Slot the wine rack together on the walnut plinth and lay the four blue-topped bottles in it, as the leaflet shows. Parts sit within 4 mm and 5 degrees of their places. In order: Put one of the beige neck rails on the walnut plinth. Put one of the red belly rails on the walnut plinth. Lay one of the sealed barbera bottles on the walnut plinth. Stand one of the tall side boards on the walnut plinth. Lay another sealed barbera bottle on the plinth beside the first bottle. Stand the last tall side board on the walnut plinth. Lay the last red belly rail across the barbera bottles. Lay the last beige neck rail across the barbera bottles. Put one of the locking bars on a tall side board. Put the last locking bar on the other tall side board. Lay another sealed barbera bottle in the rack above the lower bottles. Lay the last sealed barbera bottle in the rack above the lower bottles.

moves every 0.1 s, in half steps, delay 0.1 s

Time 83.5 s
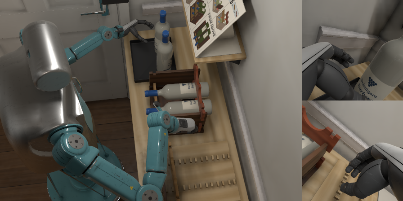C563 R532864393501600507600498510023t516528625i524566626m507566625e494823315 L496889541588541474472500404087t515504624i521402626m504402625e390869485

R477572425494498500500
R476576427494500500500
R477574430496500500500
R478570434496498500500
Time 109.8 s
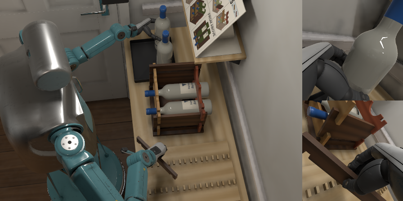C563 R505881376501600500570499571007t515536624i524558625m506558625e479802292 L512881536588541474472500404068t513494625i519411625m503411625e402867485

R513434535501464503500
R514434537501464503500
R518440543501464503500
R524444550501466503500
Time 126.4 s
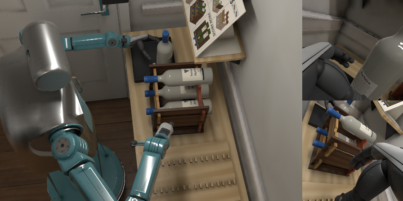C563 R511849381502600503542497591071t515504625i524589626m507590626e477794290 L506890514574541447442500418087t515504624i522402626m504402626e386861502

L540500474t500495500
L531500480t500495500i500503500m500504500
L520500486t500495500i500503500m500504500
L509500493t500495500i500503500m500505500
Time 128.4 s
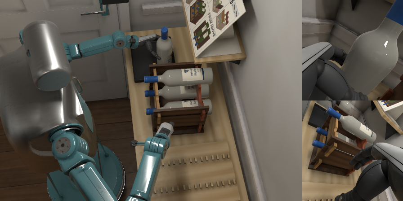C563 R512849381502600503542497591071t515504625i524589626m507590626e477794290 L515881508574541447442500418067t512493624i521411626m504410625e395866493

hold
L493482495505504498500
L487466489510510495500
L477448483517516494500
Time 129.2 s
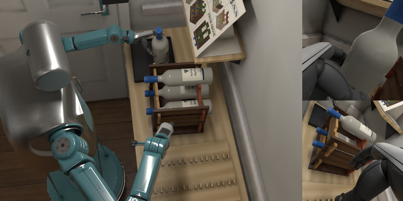C563 R511849381502600503542497591071t515504625i524589626m507590626e477794290 L509869503568547443431515429068t513493624i521411626m503410625e388861502

L466424472526526493500
L466424472526526493500
L466426470526526493500
L471428468526526493500t504463494i501522499
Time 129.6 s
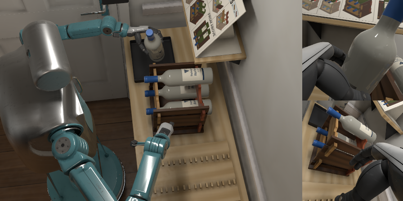C563 R512849381502600503542497591071t515504625i524589626m507590626e477794290 L502854497559555442420531448067t517494624i519411625m503411625e383853514

L475432463524526492500
L481438459524526492500
L485442454526526493500
L491448450526526493500
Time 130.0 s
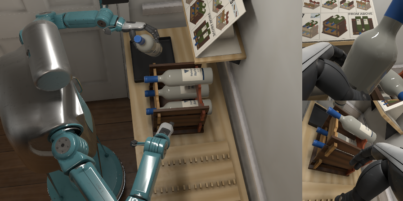C563 R511849381502600503542497591071t515504625i524589626m507590626e477794290 L496841489552563442415543471068t516494625i520412626m503412625e382843523

L495452445526524493500
L502458437526524495500
L506460432524526492500
L512466428524526492500
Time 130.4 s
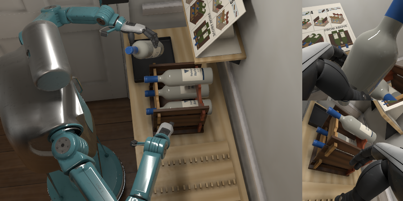C563 R511849381502600503542497591071t515504625i524589626m507590626e477794290 L495833477544572447414550496068t516495625i520412626m503412625e390839526

L517470421526526493500t503462493i500520498m501511498
L523476417526526493500
L527480416526524493500
L527484421526524493500
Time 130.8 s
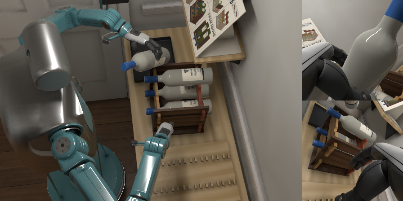C563 R511849381502600503542497591071t515504625i524589626m507590626e477793290 L499828460539580454418553523067t516495625i520412626m503413625e408839524

L529486428524524492500
L531490435524526492500t502461494m501510499
L532494444526526493500
L535500453526524493500
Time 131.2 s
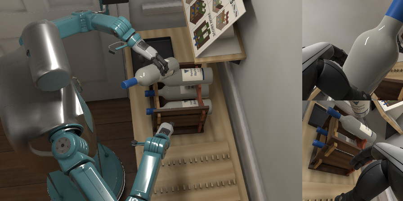C563 R512849381502600503542497591071t515504625i524589626m507590626e477793290 L505827445535586463428550547068t517495625i520413626m503413625e426836517

L536502460524524492500t501462493
L535506468524524494500
L537510475526524493500
L538514484526524493500
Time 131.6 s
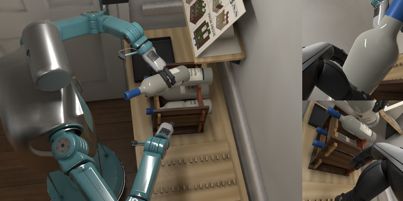C563 R512849381502600503542497591071t515504625i524589626m507590626e477793290 L513830436534590474441542569068t517495625i521412626m504412625e438830510

L540516491526526493500
L540520500524526492500
L541522505524524492500
L542524507526524493500t499462493i500521498m500512498
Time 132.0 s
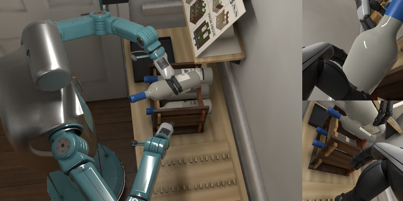C563 R512849381502600503542497591071t515504625i524589626m507590626e477793290 L522835434535593485458530586067t517494625i521412626m504412626e446824505

L542524507526524493500
L542524507526524493500
L540524508526524493500
L534522506524522494500
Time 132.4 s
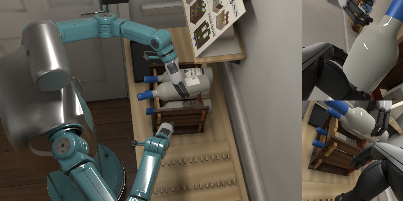C563 R512849381502600503542497591071t515504625i524589626m507590626e477794290 L532842436538593496475514596067t516494625i522412626m504412626e452820498

L526520503519516494500
L515520501512510496500
L506520502505506498500
L501510503
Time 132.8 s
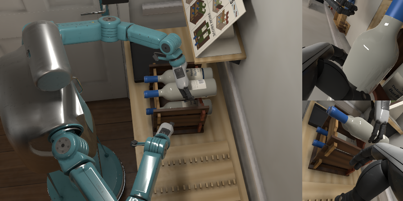C563 R512849381502600503542497591071t515504625i524589626m507590626e477794290 L538849437541591504488501599068t516494625i522411626m504411626e456817491

hold
L498492499
hold
L496496499
L500508500501502498500
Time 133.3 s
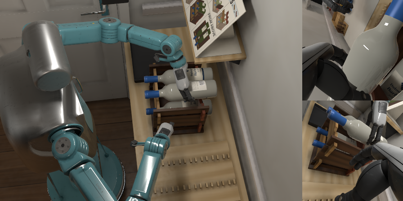C563 R512849381502600503542497591071t515504625i524589626m507590626e477794290 L539851437541591504489501599068t516494625i522411626m504411626e456818490

L504522501501506498500
L504530500
L501530498
L498526499
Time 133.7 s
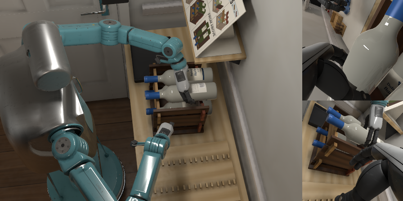C563 R512849381502600503542497591071t515504625i524589626m507590626e477794290 L540857437542591503492500600068t516494625i522411626m504411626e456820489

L497520501
L498506499
hold
hold
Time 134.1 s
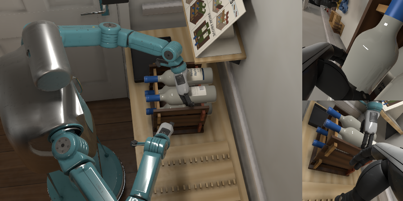C563 R512849381502600503542497591071t515504625i524589626m507590626e477794290 L540862437542591503492500600068t516494625i522411626m504411626e456823488

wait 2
L500500500500502500500t499481498i500511500m500506499
Lt501500500i500501500m500501500
L498498499t500501500i500499500m500499500
L498496499t500501500i500498500m500498500
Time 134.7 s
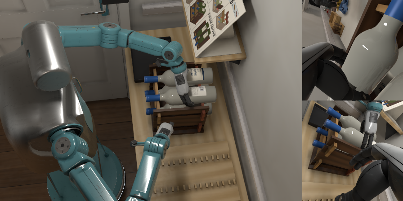C563 R511849381502600503542496591071t515504625i524589626m507590626e477793290 L540862437542591502493501600069t516495624i522411626m504411625e456823487

Lt499501500i500498500m500497500
L499496502t500501500i500497500m500497500
L500480500t499507500i500495500m500495500
L499460502t499504500i499497500m500497500
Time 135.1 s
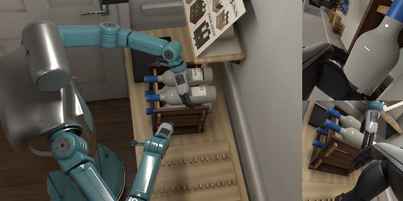C563 R511849381502600503542496591071t515504625i524589626m507590626e477794290 L540861437542591503493501600075t516498624i522408626m504408626e456822488

L496446505t500501500i499500500m500499500
L489438511t500502500i499497500m500497500
L476440530t500508500i500493500m500491500e491476541
L461446547t500511499i500492500m500489500e477482562
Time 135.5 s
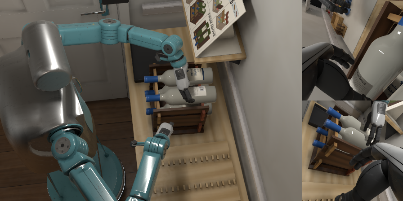C563 R511849381502600503542496591071t515504625i524589626m507590626e477794290 L539850438542591503493500600082t515502624i521405626m504405626e456818490

L449448562i500493499
L443444566t500503499i500496499
L444444564
L450450558
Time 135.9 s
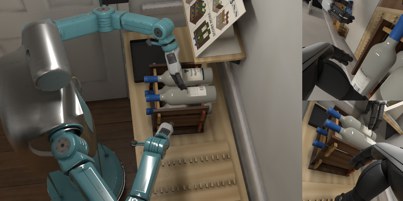C563 R511849381502600503542496591071t515504625i524589626m507590626e477794290 L529838450543590503493500600096t515512623i521395625m504394626e450815504

L464464546
L476476530
L489488513
L497496503
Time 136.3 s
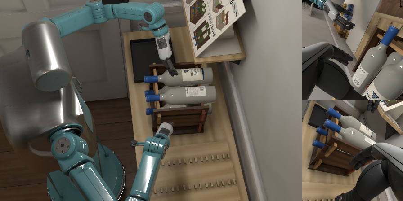C563 R511849381502600503542496591071t515504625i524589626m507590626e477794290 L521830460542591503493500600096t515512623i521395625m504394626e444813513

hold
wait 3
L502502501
hold
hold
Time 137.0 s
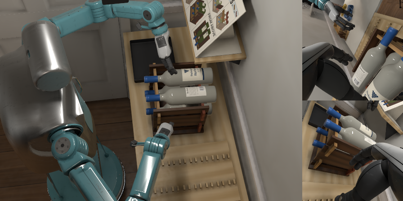C563 R511849381502600503542496591071t515504625i524589626m507590626e477794290 L520830461542591503493500600096t515512623i521395625m504394626e444813513

hold
hold
hold
hold
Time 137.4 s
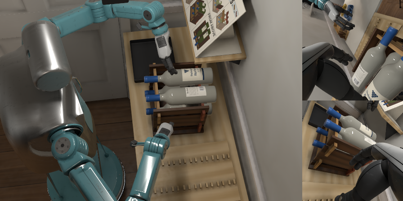C563 R511849381502600503542496591071t515504625i524589626m507590626e477794290 L520830461542591503493500600096t515512623i521395625m504394626e444813513

hold
hold
hold
hold
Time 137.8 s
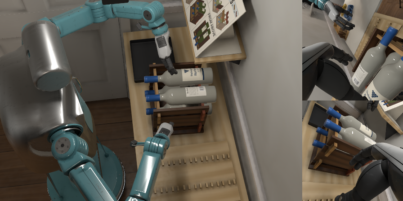C563 R511849381502600503542496591071t515504625i524589626m507590626e477794290 L520830461542591503493500600096t515512623i521395625m504394626e444813513

done
